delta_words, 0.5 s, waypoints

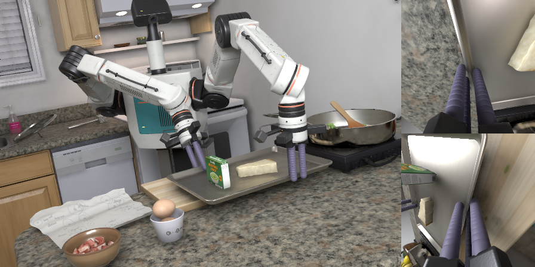R -44 375 1213, 26 82 -51, -96 28 -2, 17. L 195 367 1036, -1 100 2, -45 -3 89, 18. Camera 424, -3 21 98, 99 13 0

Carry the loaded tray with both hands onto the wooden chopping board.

R left 48 up 1 away 68 tipaway 0 close 10 L left 50 up 2 away 70 tipaway 0 close 11
